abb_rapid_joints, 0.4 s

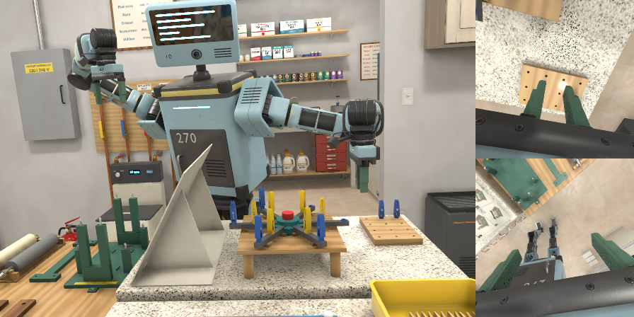R joints 143 43 -90 109 -51 106 -108, 326 -190 1317, 0 0 -100, 0 -100 0, 110. L joints -42 64 70 104 78 -106 -75, 213 647 1038, 1 0 -100, -90 -43 -1, 28. Torso joints 504. Base. Camera 1292 885 1336, -85 -50 -18, -50 86 -6
T_ROB_R: MoveAbsJ [142.7,43.2,-89.8,109.0,-50.8,106.1,-108.5], vmax, fine, tool0;
T_ROB_R: g_MoveTo 110.0;
T_ROB_L: MoveAbsJ [-42.3,63.8,69.5,104.5,77.8,-106.0,-75.2], vmax, fine, tool0;
T_ROB_L: g_MoveTo 28.5;
Set_torso [504.3];
Set_base [0.0,0.0,0.0];

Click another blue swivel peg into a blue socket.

T_ROB_R: MoveAbsJ [142.6,43.2,-89.9,109.0,-50.9,106.1,-108.5], vmax, fine, tool0;
T_ROB_L: MoveAbsJ [-46.7,50.5,75.2,105.1,72.8,-105.5,-88.6], vmax, fine, tool0;
Set_base [0.0,-0.1,0.0];
